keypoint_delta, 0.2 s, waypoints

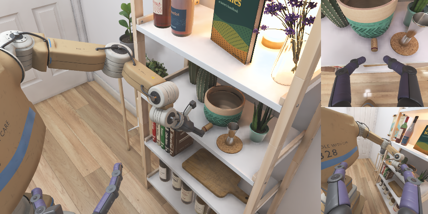R -150 426 286, -23 16 96, 96 -15 25, 126, tips 0 -74 146, 0 74 147. L 131 772 760, 55 71 45, 64 0 -77, 42, tips 0 29 146, 0 -29 147. Camera 826, -1 66 75, 100 1 0

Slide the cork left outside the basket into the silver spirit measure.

R500500500 L501501501496499503503499495t500497500i500504500
